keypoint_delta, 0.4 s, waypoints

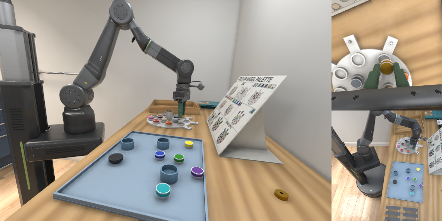R 86 185 730, 0 100 -1, -41 -1 -91, 29. Camera 249, 1 22 97, 100 -5 0

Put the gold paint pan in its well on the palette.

R502525505488499474512500527
